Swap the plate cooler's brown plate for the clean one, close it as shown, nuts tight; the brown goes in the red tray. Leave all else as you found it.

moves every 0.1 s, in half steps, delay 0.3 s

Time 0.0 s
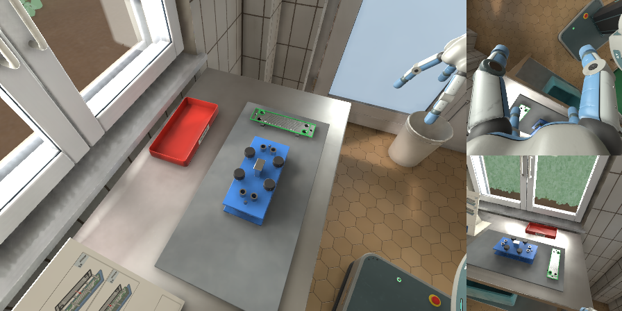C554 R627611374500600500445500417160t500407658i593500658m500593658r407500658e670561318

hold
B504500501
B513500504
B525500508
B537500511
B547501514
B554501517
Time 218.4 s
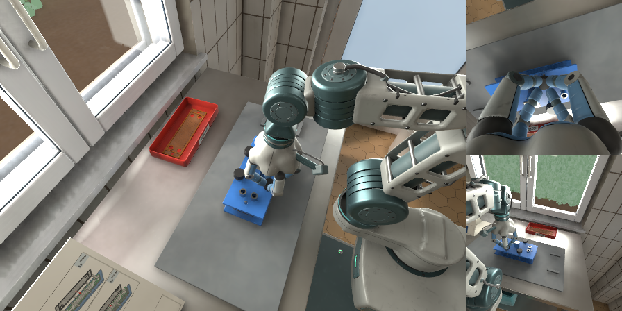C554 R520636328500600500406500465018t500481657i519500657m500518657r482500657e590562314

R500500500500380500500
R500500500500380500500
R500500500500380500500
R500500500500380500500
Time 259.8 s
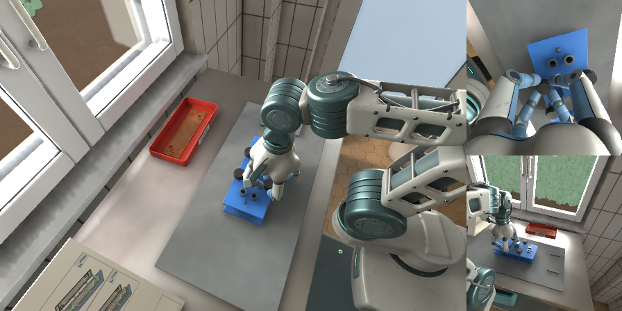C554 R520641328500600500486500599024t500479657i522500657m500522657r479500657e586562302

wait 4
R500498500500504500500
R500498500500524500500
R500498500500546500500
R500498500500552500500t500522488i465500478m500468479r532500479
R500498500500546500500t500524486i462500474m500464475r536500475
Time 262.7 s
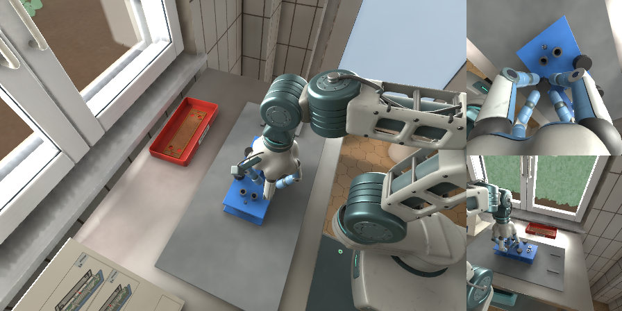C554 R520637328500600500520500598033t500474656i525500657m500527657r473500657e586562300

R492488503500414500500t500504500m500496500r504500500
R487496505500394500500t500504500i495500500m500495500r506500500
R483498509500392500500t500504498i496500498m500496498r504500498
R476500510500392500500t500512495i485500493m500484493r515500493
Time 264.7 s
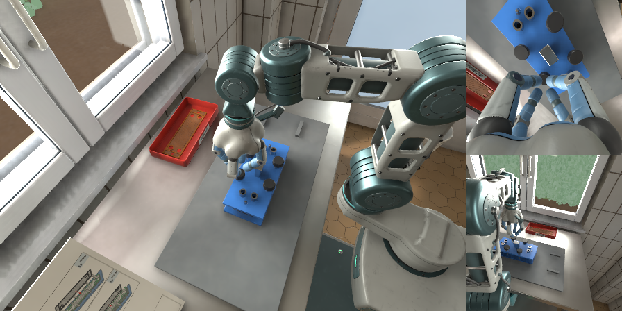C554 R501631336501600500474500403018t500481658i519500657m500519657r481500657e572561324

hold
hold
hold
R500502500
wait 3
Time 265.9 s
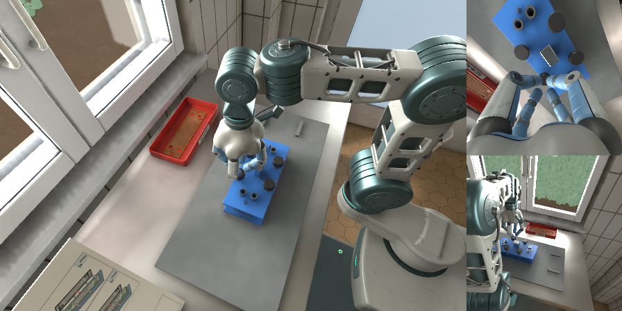C554 R501633336501600500474500403018t500481658i519500657m500519657r481500657e572561324

R500516500500592500500
R500516500500614497500
R500516500500618497500i500500501
R500516500499618499500m500501501r499500501
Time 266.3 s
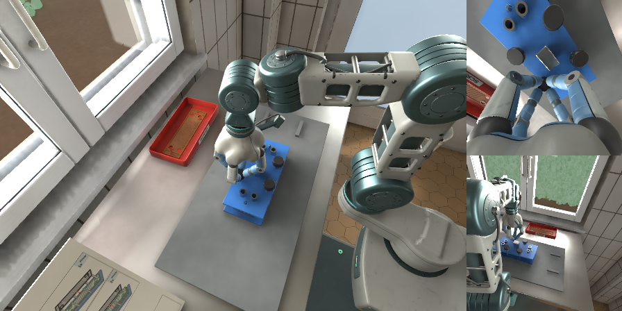C554 R501637336499600500461499408018t500481657i519500657m500518657r482500657e571561324

R500516500499618499500
R499516501499618499500
R499516501500620497500
R500514500500620497500m500501502
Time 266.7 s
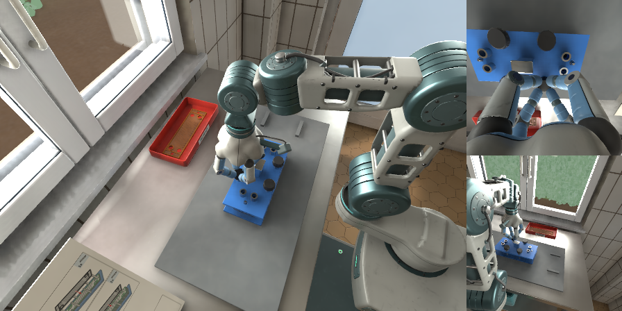C554 R501638336499600500405499469018t500481657i518500657m500518657r482500657e571561320

R499514501499618499500r499500502
R500516500500618500500
R500516500499618499500
R500516500499620499500
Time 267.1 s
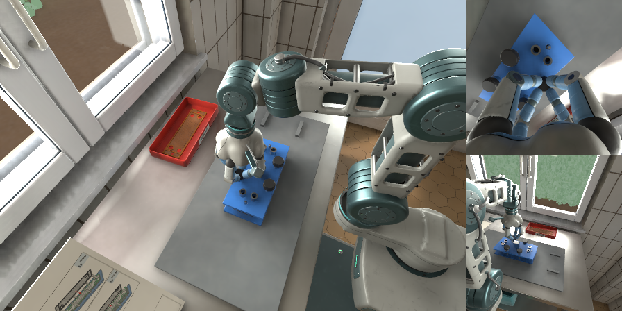C554 R501637336500600500415500553018t500481657i519500657m500518657r481500657e569561316

R499514501499612499500t500494500i506500501m500507501r493500501
R500502500499570499500t500488500i513500501m500514501r486500501
R500488500500526500500t500488500i513500500m500514500r486500500
R500484500t500494500i508500499m500508499r493500499
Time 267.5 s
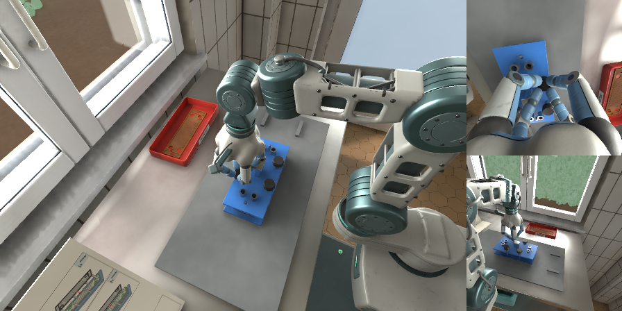C554 R501637336499600500486500599018t500481658i519500658m500518658r482500658e568561311

Rt500500499i501500499m500500499r500500499
Rt500502500i498500499
Rt500502500
R501510501i498500500
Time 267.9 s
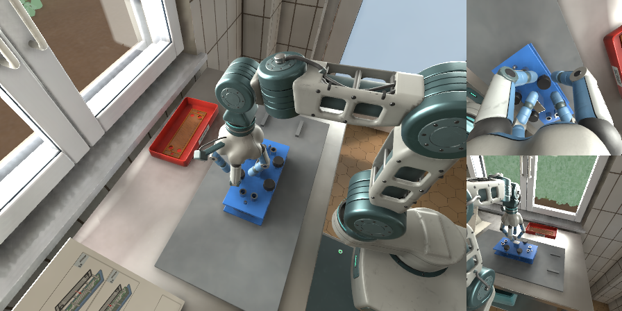C554 R501636336499600500517500598044t500469658i531500658m500532658r468500658e568561309

R500520500m500499500r501500500
R500520500
R500514500t500505500i495500500m500495500r506500500
R500510500m500495500
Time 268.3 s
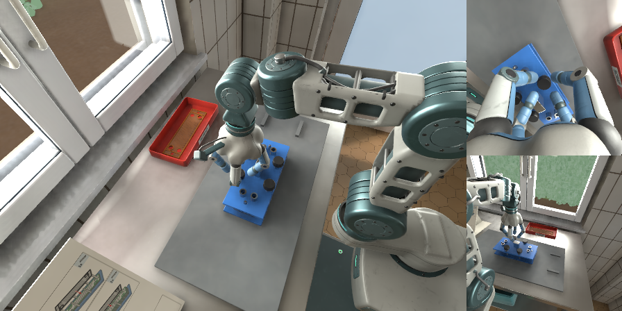C554 R501637336499600500517500599040t500471657i530500657m500530658r470500658e568561309

Rt500505500i495500500m500494500r506500500
Rt500505500i495500500m500494500r506500500
Rt500505500i495500500m500494500r506500500
Rt500500499i495500500m500499499r501500499
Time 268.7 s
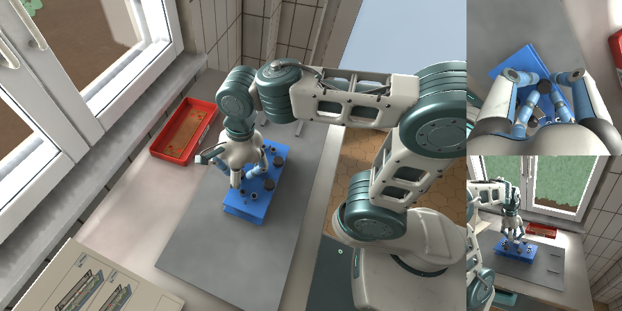C554 R501640336500600500517500598033t500475657i526500657m500526658r474500658e567561309

Rt500506497i491500496m500490495r511500495
Rt500518490i475500485m500473484r528500484
Rt500522488i469500480m500467480r534500479
hold
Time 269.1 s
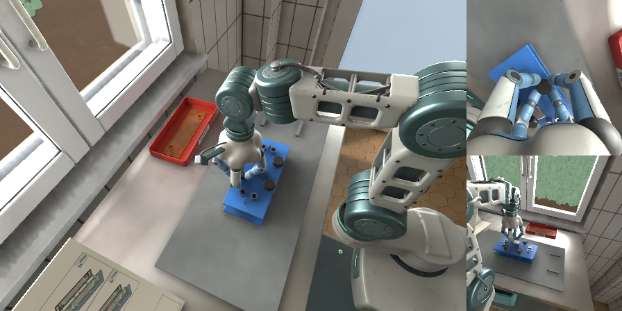C554 R501640336499600500517500598027t500477658i522500658m500523658r477500659e567561309

Rm500469481
hold
Rt500520490
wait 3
R501498501500504500500
R501498501500526500500
R500498500500548500500
R500498500500552500500t500522487i467500477m500465477r536500476
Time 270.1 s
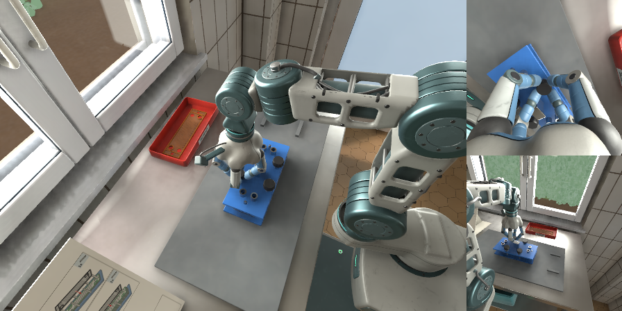C554 R501641336500600500518500598023t500479657i520500657m500521657r478500658e567561309

R501498501500546500500t500525485i463500473m500462473r540500472
R503500500500530500500t500528483i461500471m499459470r545500467
R501498499500516500500m499459470r544500467
Rm499459470
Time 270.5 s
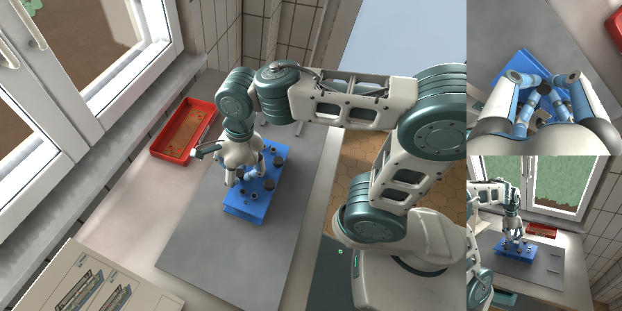C554 R501641336500600500541500591023t500479657i520500657m500521657r477500658e566561308

Rm499459470
hold
hold
R501498499500504500500t500515493i478500488m499477488r524500487
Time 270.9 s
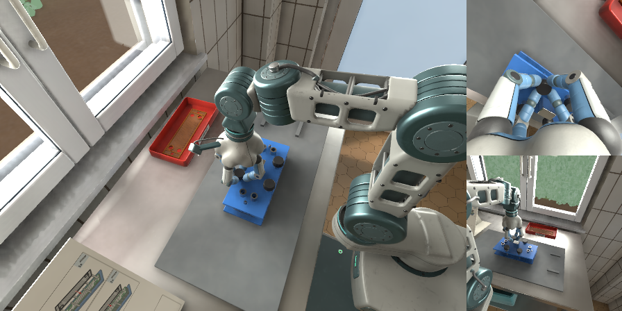C554 R501641336500600500551500586023t500479656i520500657m500521657r478500658e566561308

R501498499500500500500t500501500i499500500m500501500r500500501
Rt500498500i502500500m500502500r498500500
Rt500496500i503500500m500504500r496500500
R501498501t500494500i505500499m500505499r494500499
R501492501t500494500i506500499m500505499
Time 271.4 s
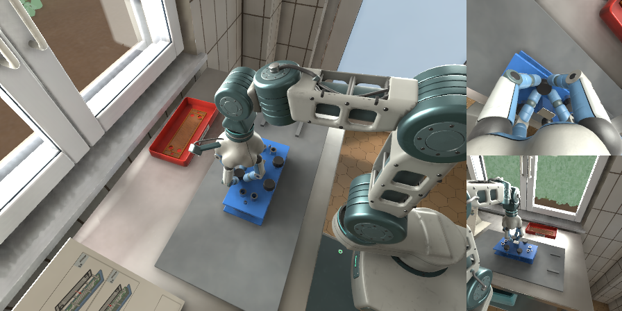C554 R501640336500600500549500587027t500478657i523500658m500524658r477500658e566561308

R500480500t500497500i505500500m500503500
R500472500
R500466500i501500501
R500468500500492500500t500505501i495500501m500495501r506500500
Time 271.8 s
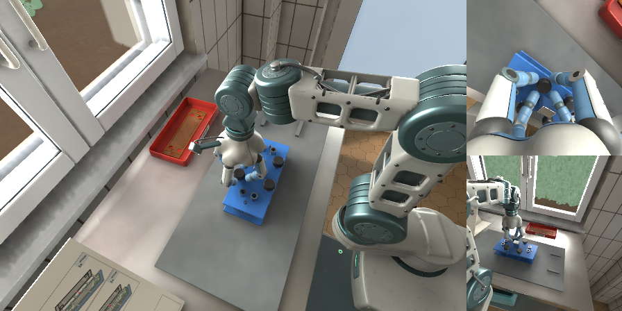C554 R501639336500600500550500586037t500472657i528500657m500528657r472500658e566561308

R501476501500456500500t500503500i497500499m500496499r504500499
R507486504500416500500t500511495i482500492m500482492r519500492
R516494507500398500500t500505500i495500500m500495500r505500500
R520498508500394500500t500502502i499500502
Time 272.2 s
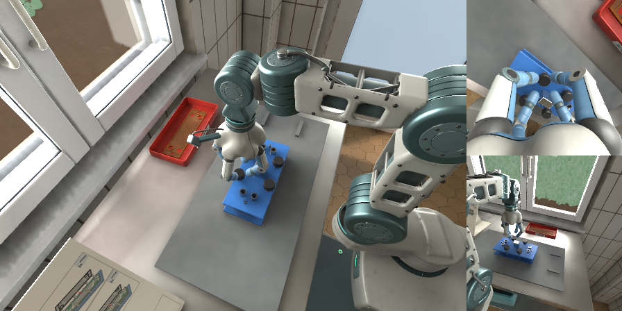C554 R501632336500600500545500589034t500474658i527500658m500527658r473500658e567561307

R526500511499392499500t500499503i502500504m500502504r498500504e527500526
R530500512499392499500t500503499i496500499m500496499r504500499e532500528
R536500515500394500500t500516492i477500488m500478488r522500488e536500523
R537500513500394500500t500506497i492500496m500492496r508500496e540502522
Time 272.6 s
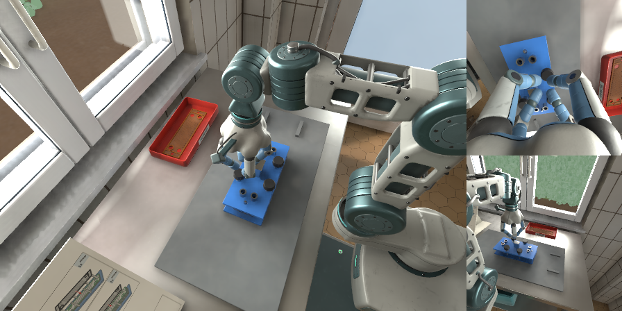C554 R505631337499600500472500596022t500479657i521500657m500520657r480500657e571560310

R540500513501394499500t500509496i487500493m500486493r513500493
R540500516501394499500t500494504i508500505m500508505r492500505
R539500515499394499500m500508504
R537500513499392499500t500494503
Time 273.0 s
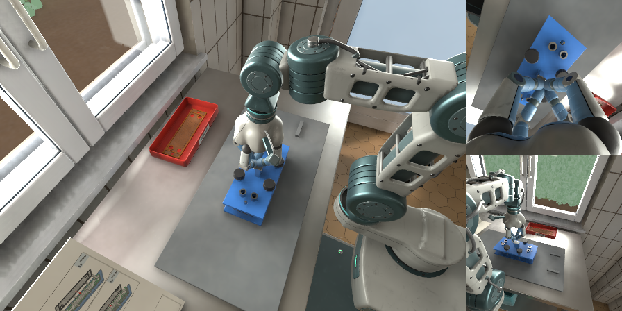C554 R512631340500600500411500547005t500487654i511500653m500511653r489500653e579561316

R537500513500394500500r496500501
R533500512500394500500
R529500511501394499500i501500500r499500500
R524500509501396499500
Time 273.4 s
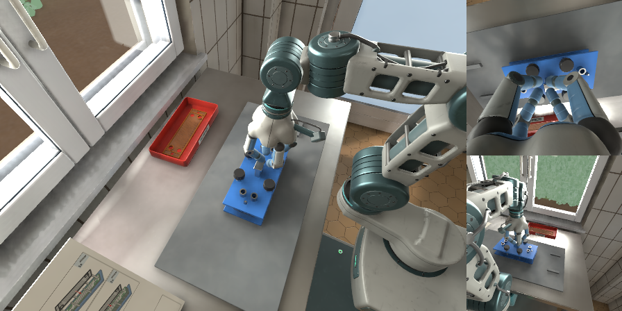C554 R521631343500600500405500469017t500482657i518500657m500518657r483500657e588561320

R517500505500412500500
R510500504500436500500
R504500501500466500500
R501498501500488500500
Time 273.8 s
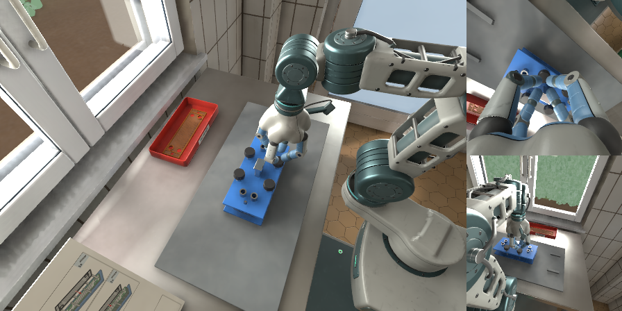C554 R527631345500600500453500412019t500481658i519500658m500519657r481500657e595562325

R500498500
hold
hold
R500522500
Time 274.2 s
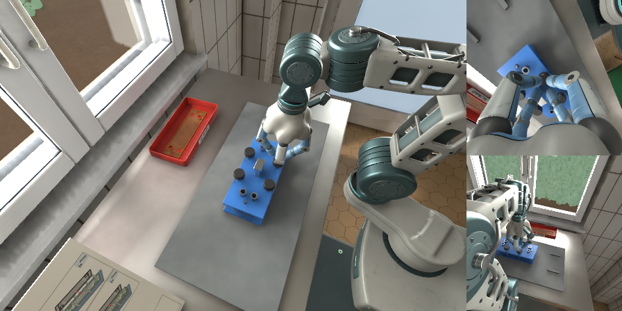C554 R528631346500600500475500403019t500481658i519500658m500519657r481500657e597562326

R500540500
R500540500
R500530500500508500500
R500518500500548500500
R500518500499592499500
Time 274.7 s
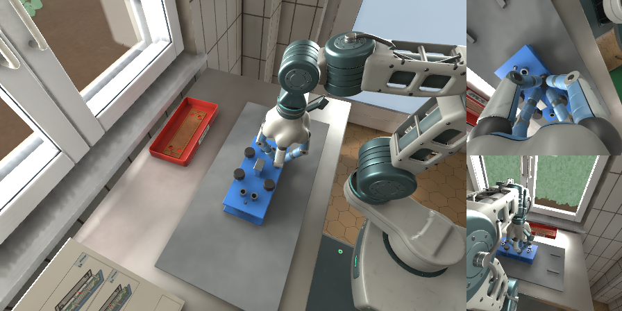C554 R527635345500600500474500403019t500481658i519500658m500519657r481500657e597562327

R500516500499614499500
R500516500499618499500
R500516500499620499500m500500501
R500516500499620499500
